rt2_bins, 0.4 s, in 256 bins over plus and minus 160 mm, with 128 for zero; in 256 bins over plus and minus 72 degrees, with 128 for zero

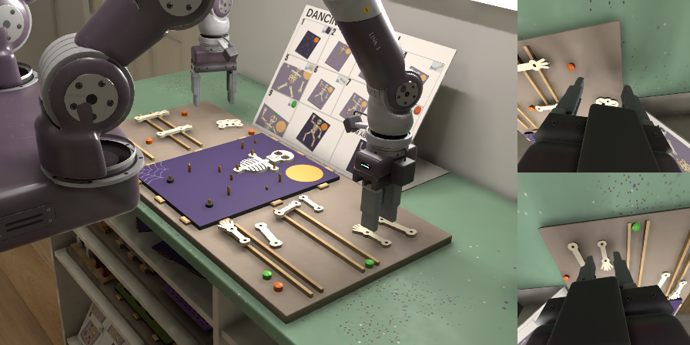R 485 -313 61, 0 0 -100, -100 -7 0, 36. L 560 287 58, -1 0 -100, 94 -34 -1, 71. Base. Camera -231 -925 610, 54 71 -46, 80 -60 2

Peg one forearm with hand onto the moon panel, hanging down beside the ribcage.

0 128 128 118 128 128 128 188 128 128 128 128 128 128 62 128 128 128
